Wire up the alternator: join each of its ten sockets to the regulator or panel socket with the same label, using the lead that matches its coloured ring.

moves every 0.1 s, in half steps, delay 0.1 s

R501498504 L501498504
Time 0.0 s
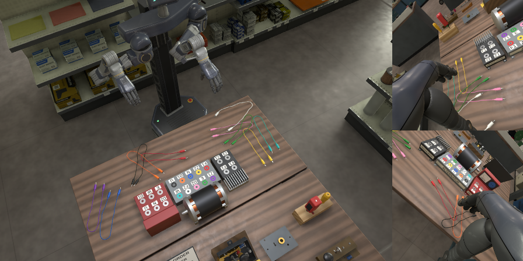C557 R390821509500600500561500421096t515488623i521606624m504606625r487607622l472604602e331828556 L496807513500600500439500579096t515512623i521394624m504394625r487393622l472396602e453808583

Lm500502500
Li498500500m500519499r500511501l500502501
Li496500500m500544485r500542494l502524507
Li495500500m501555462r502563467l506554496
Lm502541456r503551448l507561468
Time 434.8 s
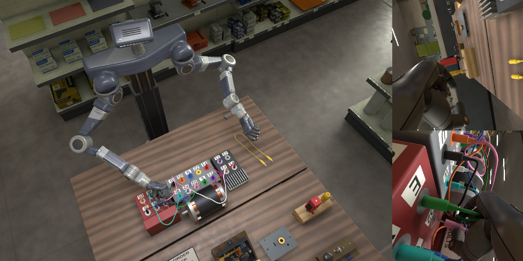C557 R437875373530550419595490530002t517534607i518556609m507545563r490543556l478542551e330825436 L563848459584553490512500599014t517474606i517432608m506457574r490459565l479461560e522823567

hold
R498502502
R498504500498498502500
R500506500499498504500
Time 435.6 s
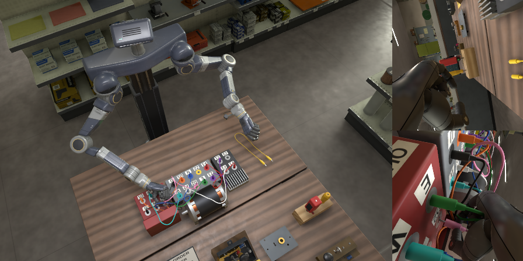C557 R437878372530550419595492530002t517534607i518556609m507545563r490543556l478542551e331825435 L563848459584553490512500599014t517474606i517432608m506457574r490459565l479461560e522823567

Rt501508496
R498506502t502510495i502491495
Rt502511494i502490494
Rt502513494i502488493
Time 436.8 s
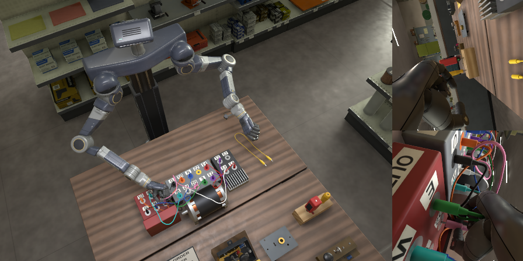C557 R437879374530549418595494531000t514535606i518556609m506545563r490543556l478542551e331828438 L563848459584553490512500599014t517474606i517432608m506457574r490459565l479461560e522823567

R495512505
R494510503
hold
hold
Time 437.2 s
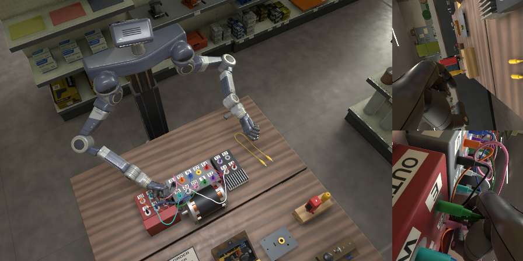C557 R437880374529550418595494531000t514535606i518556609m506545563r490543556l478542551e331828438 L564848459584553490512500599014t517474606i517432608m506457574r490459565l479461560e522823567

R496504503
R498504500t505517489i504483488m500500501r500499501l500500501
R498502500t504507495i502494494m500499506r500500503l500500503
R498498502t503497500i499505498m500498508r500498508l501498504
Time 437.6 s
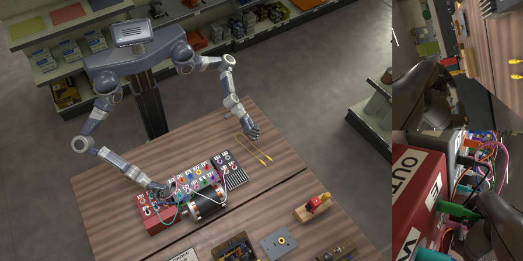C557 R437880374529550418595494531001t515535606i519557608m506544566r490543558l478542553e331828438 L563848459584553490512500599014t517474606i517432608m506457574r490459565l479461560e522823567

R498482502499500506500t503494502i499508499m500500506r500498505l501498506
R498468500495500511500t502493503i498508500m500500506r500499503
R498472498t501496501i499505501r500500502l500499504
R498488500t500499499i500501501m500500502r500500502l500500502
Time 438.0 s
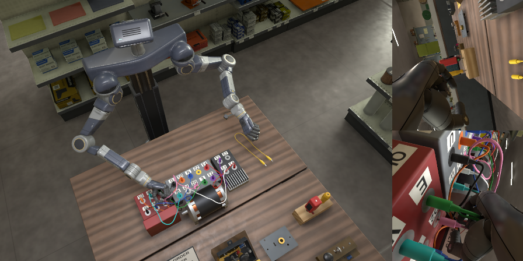C557 R436875373527550418595500531011t518529608i517565608m507543573r490541563l479540558e331831440 L563848459584553490512500599014t517474606i517432608m506457574r490459565l479461560e522823567

R498496500500500500500t500501498i500499500m500500501r500500502l500500501
Rt500501499r500500502
hold
Rt500505500i501495500r500499501
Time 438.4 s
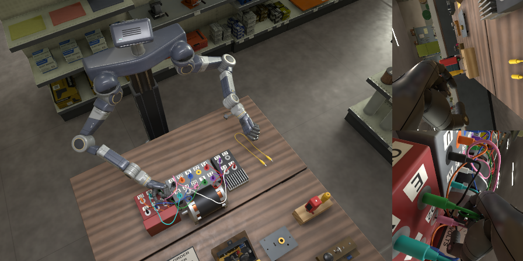C557 R436875373527550418595500531010t518529606i518565608m507543574r490541566l478539559e330830440 L563848459584553490512500599014t517474606i517432608m506457574r490459565l479461560e522823567

R500500502
Ri501495500
R500500502i500495500
Rt500501500i500495500
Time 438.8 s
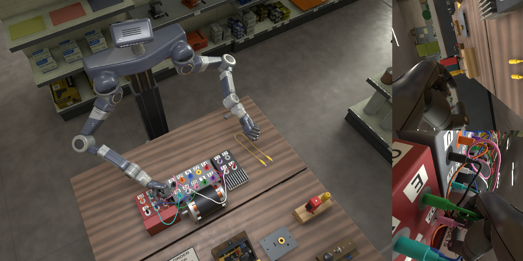C557 R436875373527550418595500531002t518534606i518559608m507543574r490540566l478539559e331831440 L563848459584553490512500599014t517474606i517432608m506457574r490459565l479461560e522823567

R498500502t500502500i500495500
Rt500503500i501495500
R498500502t500503500i501495499
Rt500500499i500498499
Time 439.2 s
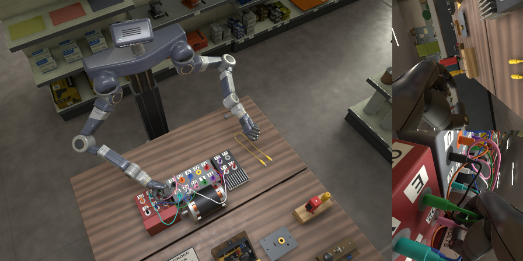C557 R436875373527550418595500531000t517536607i519554609m507543574r490540566l478539559e331831440 L563848459584553490512500599014t517474606i517432608m506457574r490459565l479461560e522823567

Rt501509495i502490494m500500498r500500498l501500499
R498502500t502517490i503484489m500500497r500500497l501500497
R498504500t503520487i505481486m500500497
R498506502i504481486m500500497r500500497
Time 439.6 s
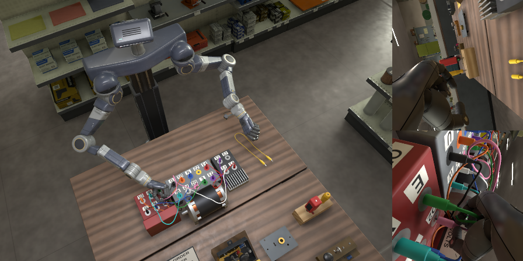C557 R437875373527550417595500531000t517537606i519553608m507543571r490540563l479540557e331831440 L563848459584553490512500599014t517474606i517432608m506457574r490459565l479461560e522823567

R496510503t503519488m500500497r500500497l501500498
R494516501m500500497l501501498
R494520501t503520488m500500497r500500497l500500498
R492522501m500500497l500500498
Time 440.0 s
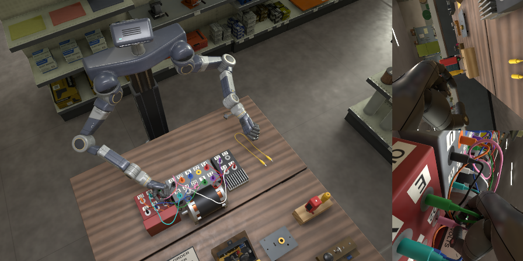C557 R436876373527549417595499531000t517538605i519553608m507543568r490540560l479540554e331830440 L563848459584553490512500599014t517474606i517432608m506457574r490459565l479461560e522823567

R492526501t504519488m500500497r500501497l500500498
R490530499
R492526499m500501498r500501498l500501498
R490530499
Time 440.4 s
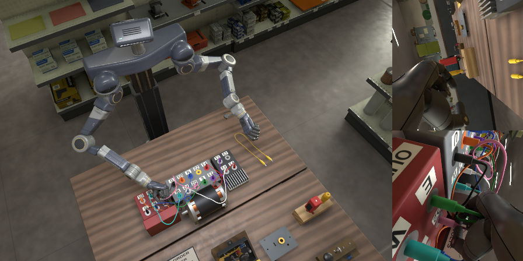C557 R436877373528548417595498531000t516538605i519554608m507544564r490541557l479541552e331830439 L564848459584553490512501599014t517474606i517432608m506457574r490459565l479461560e522823567

hold
Rm500501499r499501499l500501499
hold
hold
R494512503r500502499 L495502497t500499500i500501500
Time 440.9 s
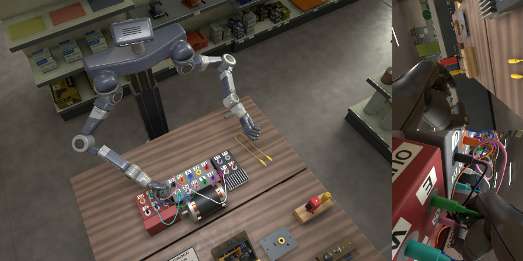C557 R436877373528549417595498531000t516538605i519554608m507545563r490542556l478542551e331829439 L564848459584553490512501599014t517474606i517432608m506457574r490459565l479461560e522823567

R499494504t504518489r500501500e502518514 L497506494t501495498i501505498m500500499r500500499l500499498
R498490502t503512493i503488491m500499502r500500501l500499501 L497512494t500498499i500502499r500501500l500500499
R498490502t501499498i500503497m500498507r500498507l501498505 L497516496t501494498i501506498m500500497r500500498l500499498
R497490505t500490501i498513500r500498506l500499506 L498518498t500501501i500499501m500500501r500500501l500500501
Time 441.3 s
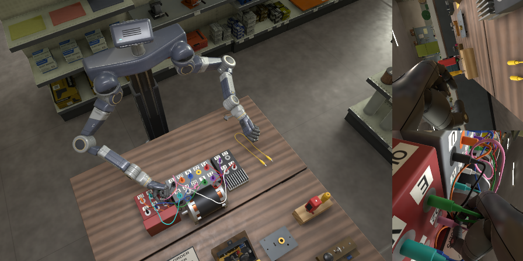C557 R436877373526551418595500531000t518538605i519554607m507544566r490541558l478541552e331832440 L564851458584553490512500599009t517470605i518436606m506457573r490460565l478461559e522825566

R499488504t499489501i498515501r500499504l501498507 L500520498t500502501
R499492504t499489502i498512501m500500502r500500502 L499522496501490506500
R498490502t500495500i500504500m499500505r500500502 L501522492502478512500
R497480508t500499500r500500502 L502520488501466520500
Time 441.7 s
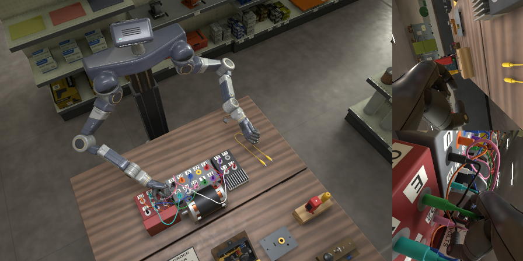C557 R436874374527550418595500531015t517526606i517568607m507543571r490540563l479539559e331831441 L564856457582557497504500600011t517472606i518435607m506457574r490459566l478461560e521830562

R494464517i500499500r500500502 L502520488498456527500l501500500
R490442530500506500500r500500502 L503520492494452529500e508516428
R483426535500514500500 L503518494492452529500
R461418528500526500500 L505518493490452528500
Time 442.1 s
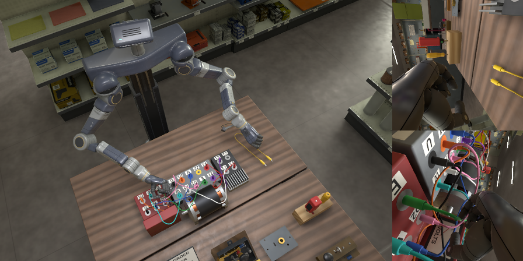C557 R434863379523550416597500526015t517526606i517568608m506543574r490540565l479539559e330839450 L564861455565573520470500595011t517472606i518434607m506457574r490459566l479461560e522834547

R441420514500532500500 L505520493488452528500
R420438493500536500500 L505520493486452526500
R406462475500536500500 L505520493483452525500
R400482464500534500500 L503520494481452521500e496502460
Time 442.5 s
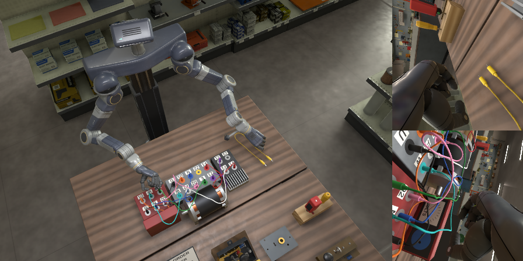C557 R417850378501550414600500501015t517526606i517568608m506543574r490540566l479539559e331847461 L565867454538587531437500578011t517472606i518434607m506457574r490459566l479461560e521836535

R401492457500534500500 L503520495478452519500
R403496455502534500500 L506520497476454517500
R405498455502534500500 L506522497476454517500
R411498456502534502500 L506522497474452514500
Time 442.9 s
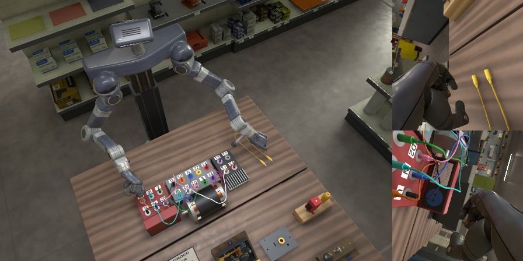C557 R395849368479551417597499475015t517526606i517568608m506543574r490540566l479539559e330848467 L565872452514596525414500551011t517472606i518434607m506457574r490459566l479461560e519838529

R422498462502534500500 L504522497473452512500
R439498470502528500500 L502522500471452510500
R457498480502520500500 L502520500471452506500e485514492
R477496491 L502522502470452502500e485516494
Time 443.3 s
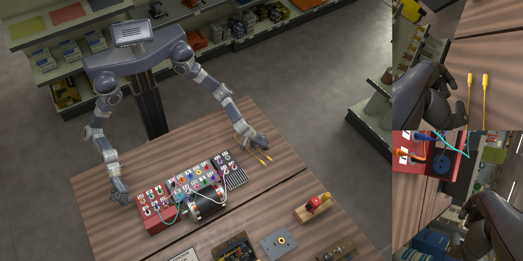C557 R380849361463553424590500456014t517526606i517568608m506543574r490540566l479539559e331849466 L565877451501600506401500516011t517472606i518434607m506457574r490459566l479461560e515841527

L502522500470452500500e481518495
R498498502 L500524500469452498500
L500524500471452496500
L496524501471452494500
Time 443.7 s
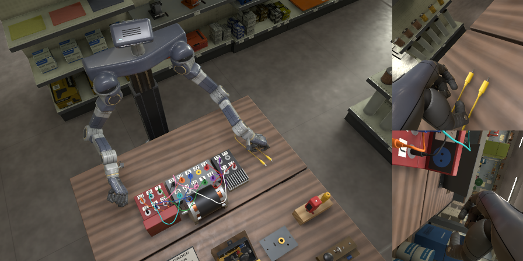C557 R380848361462553424589500455014t517526606i517568608m506543574r490540566l479539559e331849466 L566883449505598482403500475011t517472606i518434607m506457574r490459566l479461560e510846526

L496524501470452490500
L496524499472452488500
L497524496474452486500
L497522496480462487500
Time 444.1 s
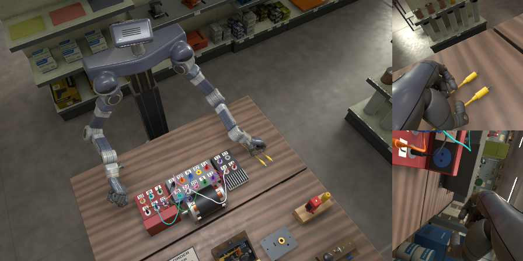C557 R380848361462553424589500455014t517526606i517568608m506543574r490540566l479539559e331849466 L566888448520592468416500446011t517472606i518434607m506457574r490459566l479461560e504850523

L498520498486474490500
L498514498493486495500e501496492
L500510500498494498500
hold
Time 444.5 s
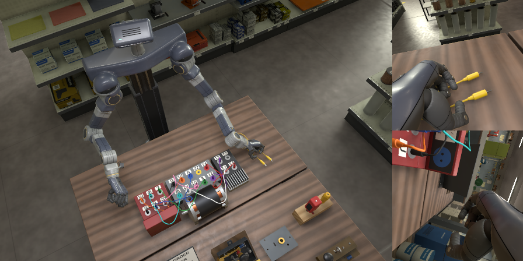C557 R380848361462553424589500455014t517526606i517568608m506543574r490540566l479539559e331849466 L566891447529589465423500436011t517472606i518434607m506457574r490459566l479461560e503850522

hold
L498498500
hold
hold
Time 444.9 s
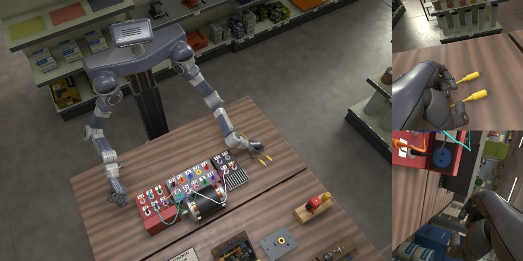C557 R380848361462553424589500455014t517526606i517568608m506543574r490540566l479539559e331849466 L566892447529589465423500436011t517472606i518434607m506457574r490459566l479461560e503850521

hold
hold
L498500502
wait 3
L521502475t500499500i500501500
L538508454t500496499i500504499m500500498r500500498l500500498
L529518464t500498500i500502500m500500499r500501500l500500499
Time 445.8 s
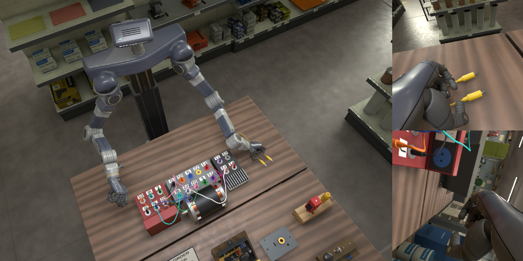C557 R379848361462553424589500455014t517526606i517568608m506543574r490540566l479539559e331849466 L570893442529589465423500436009t517471606i518436607m506457574r490459565l479461559e505846516

L509528489t500500501i500500501m500500501r500500501l500500501
L498530502t500501501i500498501m500500501l500500501
L499526504t500498500i500504500
L499516504t500495500
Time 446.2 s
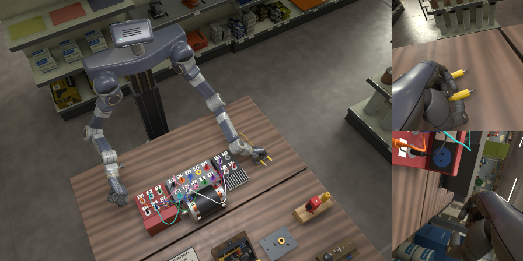C557 R380848361462553424589500455014t517526606i517568608m506543574r490540566l479539559e331849466 L571899440529589465423500436008t517470607i518436608m506457574r490460566l479461560e505845513

L498508502i500505500
L500502502i501505500
Li500501500
Lt500499498i501504498m500500499r500500499l500500499
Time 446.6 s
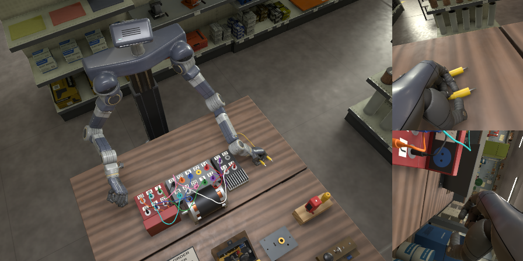C557 R379849361462553424589500455014t517526606i517568608m506543574r490540566l479539559e331849466 L571900440529589465423500436002t518466607i518441608m506457574r490460566l479461560e505845513

Lt501494496i502507495m500500497r500500497l500500497
Lt501490494i502511493l501500497
Lt501494497i501506497m500500497r500500497
L498498502t500496499i500504499m500500497r500500497l501499498
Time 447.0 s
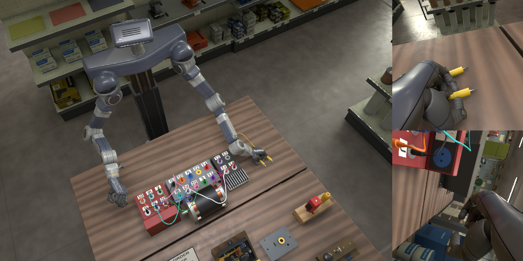C557 R380849361462553424589500455014t517526606i517568608m506543574r490540566l479539559e331849466 L571900440529589465423500436001t518465605i519443606m506457571r490460563l479461557e505845513

L498490502m500500497l501500498
L498480502500502500500m500500497r500500497l500500498
L496470503500512500500i501505498m500500497r500500497l500500498
L496460503500524502500
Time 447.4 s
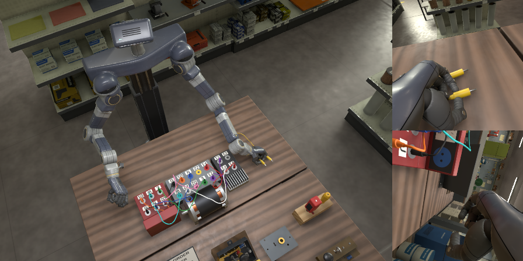C557 R380849361462553424589500455014t517526606i517568608m506543574r490540566l479539559e331849466 L570895440526589464419500441001t518466606i518442607m507457567r490460559l479460554e505846515

L497448505500540502500m500500497r500499497l500499498e509510549
L497440505502552502500e510510559
L497436505504556501500t501495498m500499498l500499498e511506553
L496436503504558501500t501496498r500499499e514498544
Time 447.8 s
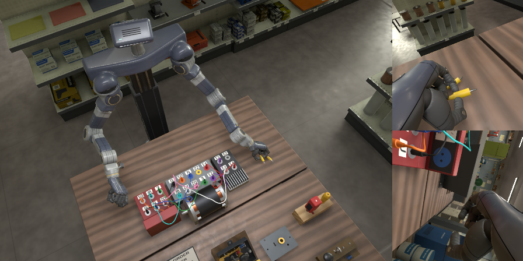C557 R380848361462553424589500455014t517526606i517568608m506543574r490540566l479539559e331849466 L569884441513590459405500470001t518466606i519442607m507456564r490459557l479459552e507848526

L496436501504558501500m500499499l500499499e519490538
L496436501504558501500m500499499r499499499e527482531
L496436501506558501500r499499499e532476526
L496436501506558499500t500495498e537468519
